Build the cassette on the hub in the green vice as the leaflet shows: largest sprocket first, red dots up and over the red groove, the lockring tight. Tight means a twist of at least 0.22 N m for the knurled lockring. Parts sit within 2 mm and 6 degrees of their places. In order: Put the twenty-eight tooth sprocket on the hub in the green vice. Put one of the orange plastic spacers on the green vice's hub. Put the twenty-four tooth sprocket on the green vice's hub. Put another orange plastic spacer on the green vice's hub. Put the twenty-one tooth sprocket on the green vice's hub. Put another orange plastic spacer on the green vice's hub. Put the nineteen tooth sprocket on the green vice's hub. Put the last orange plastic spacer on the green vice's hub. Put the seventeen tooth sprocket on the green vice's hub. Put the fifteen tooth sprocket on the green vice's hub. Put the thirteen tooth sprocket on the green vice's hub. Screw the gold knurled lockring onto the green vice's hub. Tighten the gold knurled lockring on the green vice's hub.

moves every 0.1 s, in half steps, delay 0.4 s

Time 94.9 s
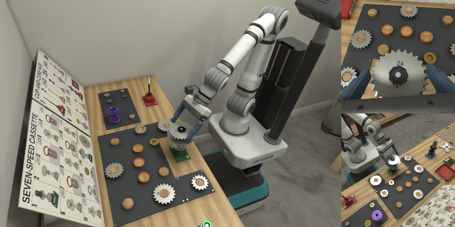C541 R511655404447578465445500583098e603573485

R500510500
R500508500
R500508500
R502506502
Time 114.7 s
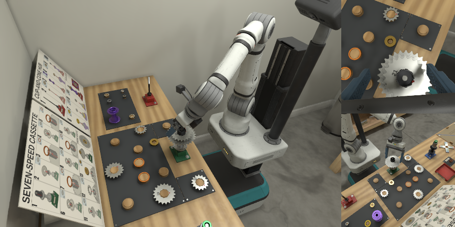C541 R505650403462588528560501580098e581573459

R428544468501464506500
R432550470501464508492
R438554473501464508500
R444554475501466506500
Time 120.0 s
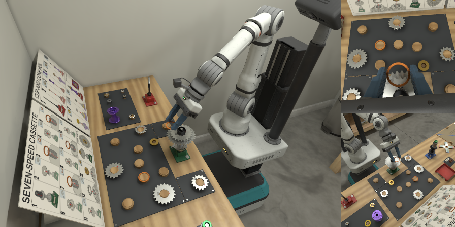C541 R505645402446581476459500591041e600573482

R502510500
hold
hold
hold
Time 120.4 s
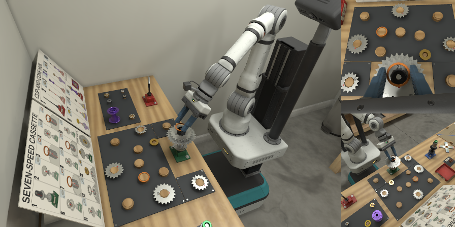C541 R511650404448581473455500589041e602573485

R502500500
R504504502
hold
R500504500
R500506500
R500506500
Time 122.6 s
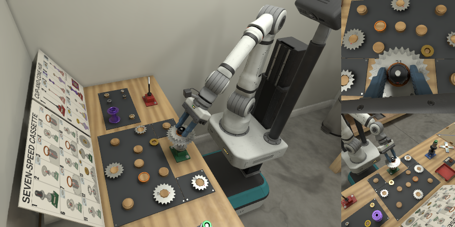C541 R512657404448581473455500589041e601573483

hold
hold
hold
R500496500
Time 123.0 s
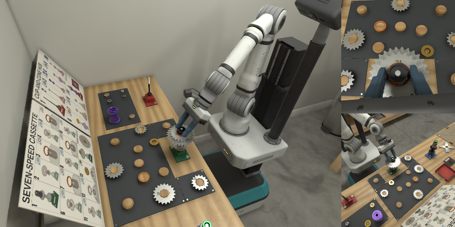C541 R512657404447581473455500589041e601573483

R499476494
R496456482500502500500
R486456453500506500500
R475470422500510500516
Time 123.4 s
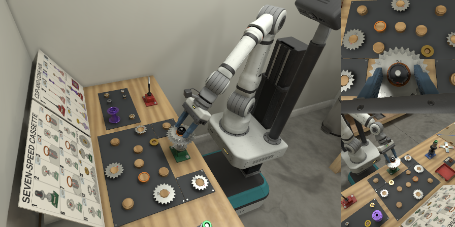C541 R512657404447581473455500589054e601573483

R466498401500510500500
R467522397500510500532
R469540399500510500500
R470550403500510500528
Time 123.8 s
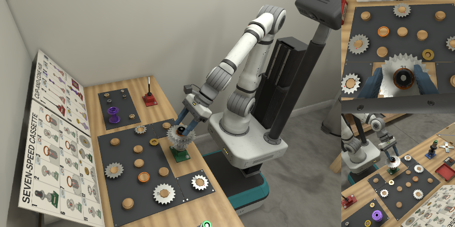C541 R510649397446581475457500590054e596572479

R472558409498508502500
R473562415498508502500
R476562428500508500500
R481558440500506500500
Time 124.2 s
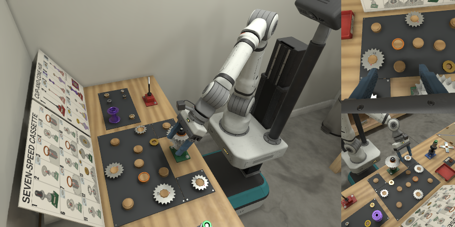C541 R502656374445581480465499594085e582574458

R485552459498506502500
R490544471498504502500
R495532484
R499522492
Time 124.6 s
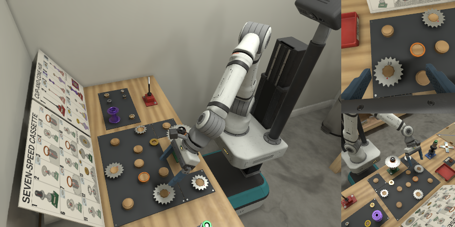C541 R498667359444581483470499596095e572579440

hold
R500504500500502500500
hold
hold
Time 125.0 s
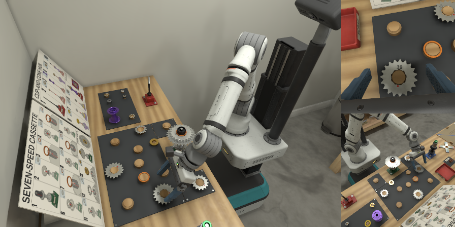C541 R496676354443580484473500596095e569582434

R500512502
R502524502
R502530502
R500528500
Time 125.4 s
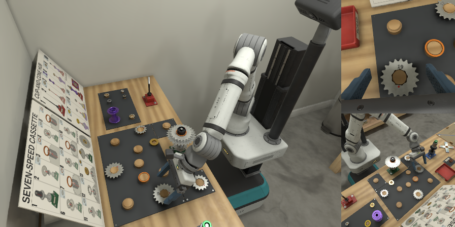C541 R496677354443580484473500596095e569583434

R500524500
R500518500
R500510500
R500506500
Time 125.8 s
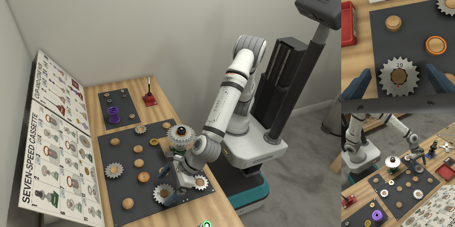C541 R496681354443580484473500596095e568584432

hold
hold
R500500500500500500473
hold
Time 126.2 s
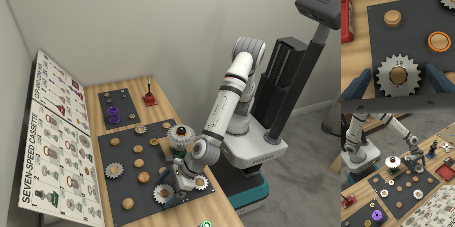C541 R496685354443580484473500596095e567585430

hold
hold
hold
hold
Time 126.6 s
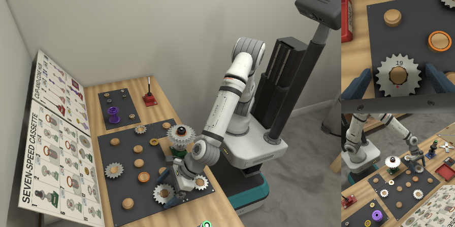C541 R496685354443580484473500596086e567585430

hold
R500494500
R502486502500498500500
R503464508
R507444517500496500500
R511424535500492500500
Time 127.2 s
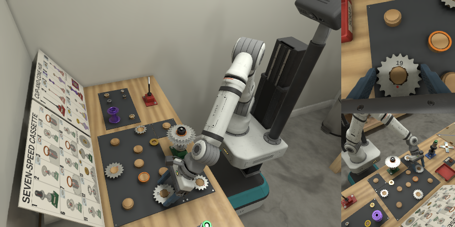C541 R496685354443580484473500596078e567585430

R517416556500488500500
R522414572500488500500
R525422580500488500500
R527432587500488498500
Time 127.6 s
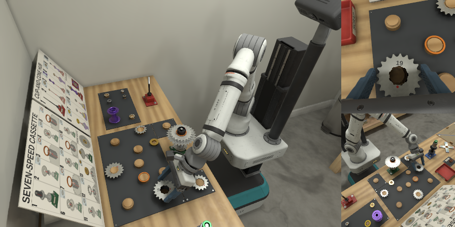C541 R497675358443580482470500595078e571580438

R526438593500488498500
R528444595502488500500
R530454593502488500500
R529468589500488500500
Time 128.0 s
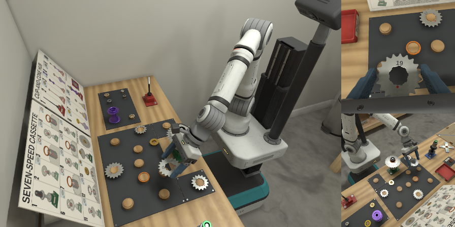C541 R501660371445580477462500593078e582573459

R523482578500490500500
R519498564502492500500
R514512545
R508520527500498498500
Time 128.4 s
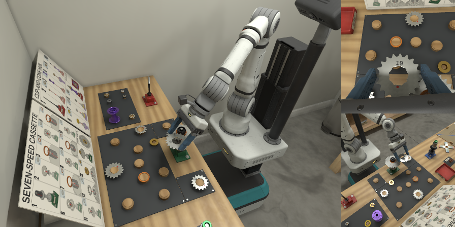C541 R508648393447580472453500588078e596572478

R501518510500498500500
R500512502
R500504500
hold
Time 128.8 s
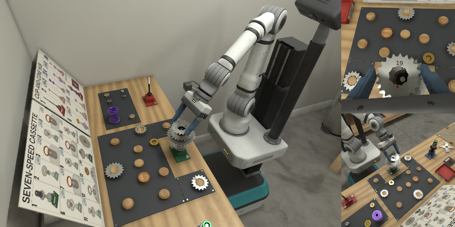C541 R511649403448580470450500586078e603573485

hold
R500502500
R500504500
R500504500
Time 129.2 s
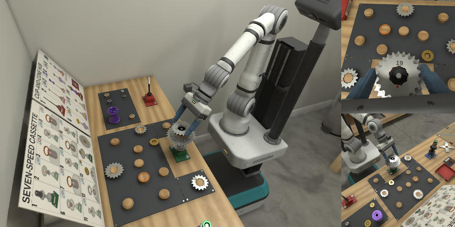C541 R511651404449580470449500586078e603573485

R500504500
R500506500
R500506500
R500504500
R500502500
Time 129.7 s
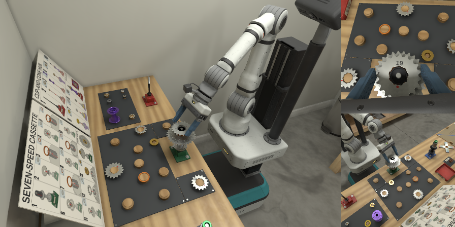C541 R511652404449580470449500586078e603573485

R500504500
R500508500
R500510500
R500510500
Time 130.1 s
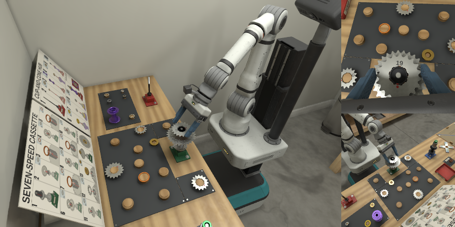C541 R511653404449580470449500586078e602573484

R500508500
R500508500
R500510500
R500508500
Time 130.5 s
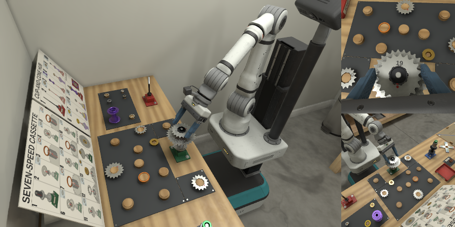C541 R511655404449580470449500586078e602573484

R500504500
R500504500
hold
hold
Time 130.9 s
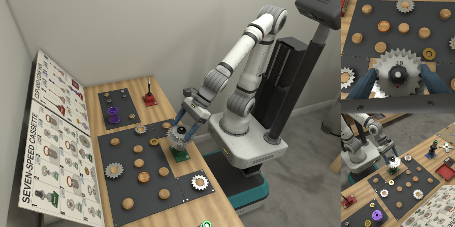C541 R511657404449580470449500586078e601573483

R500502500500500498510
R500500500500500498512
hold
hold
hold
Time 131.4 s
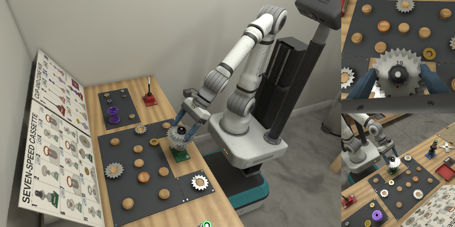C541 R511657404449580469449500586080e601573483

R498498498
R485488487500502500500
R470480471500504500496
R448490449500506500500
R431508434500508500480
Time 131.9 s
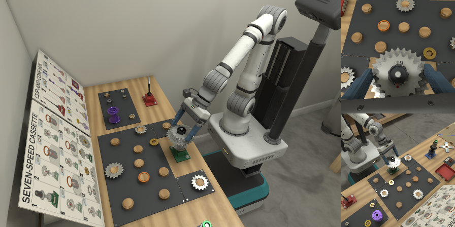C541 R511657403449581470449500586090e601573483

R420526425500508500500
R422534425500508502478
R424540429500508502500
R428546432500510502500
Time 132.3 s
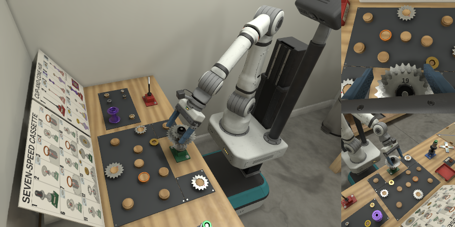C541 R501655394448581472453500588079e591572473

R437550442500508500500
R450548452498506500500
R463544465498506502500
R474540476
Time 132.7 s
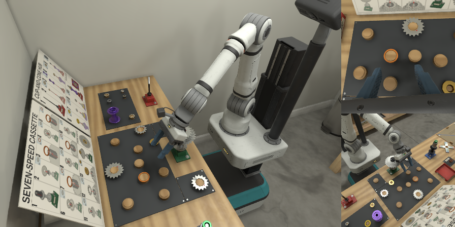C541 R485664379446581476458500591057e574575455

R487530487500502502500
R494520496
R500510500
hold
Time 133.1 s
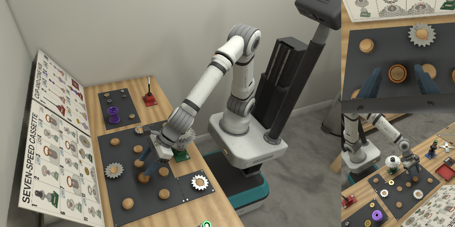C541 R477674371445581478462500592057e564580444

hold
hold
R500510500
R500520500
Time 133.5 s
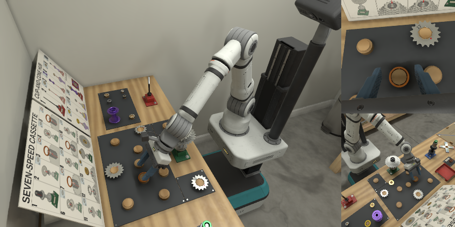C541 R476676370445580478462500593057e563581442

R500528500
R500528500
R500524500
R500518500
R500510500
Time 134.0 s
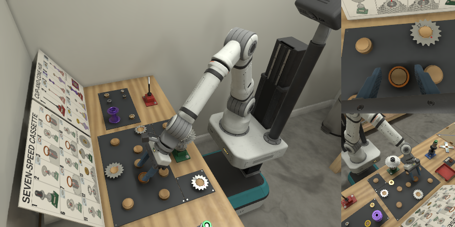C541 R476679370445580478462500593057e562582441

R500506500
hold
hold
hold
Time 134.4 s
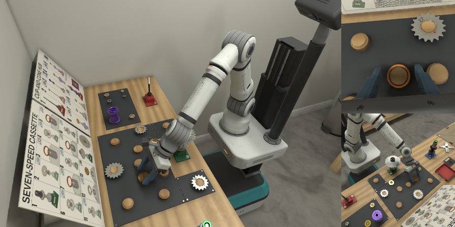C541 R476684370445580478462500593057e560583440

R500498500500500500475
hold
hold
hold
hold
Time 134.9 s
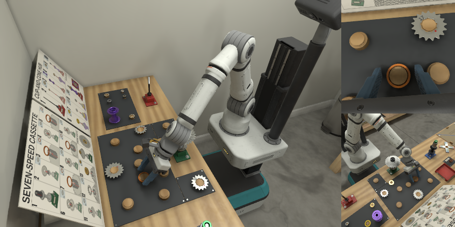C541 R476684370445580478462500593057e560583439

hold
R500498500
R502494500
R504478502
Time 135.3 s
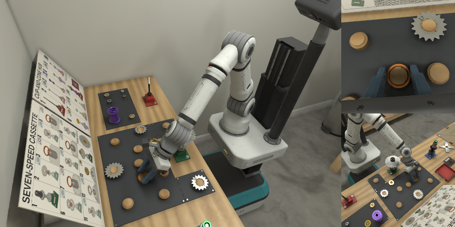C541 R476684370445580478462500593042e560583440

R507456507
R517436517500498500500
R531424531500496500500
R544420544500496500500
R554424553500496498500
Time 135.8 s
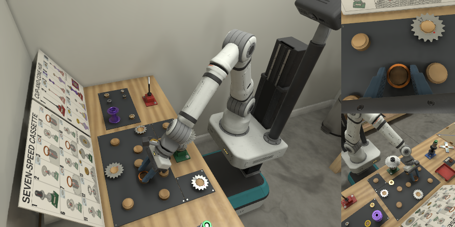C541 R477680371445580478462500593042e562581442

R559430557500496498500
R565436562500496500500
R567444564500496500500
R567454564502496498500
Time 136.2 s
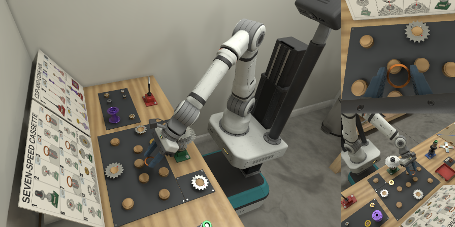C541 R485664379445580476460500592042e574575455

R563464562502496498500
R557474555
R550486546500496500500
R539500537
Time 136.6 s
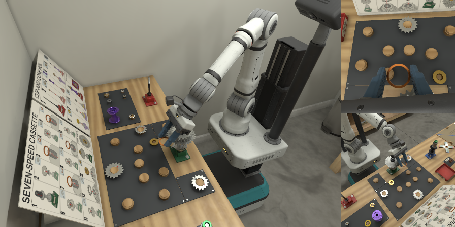C541 R499652392446580474457500590042e590572472

R526510526
R513516513
R506514504
hold
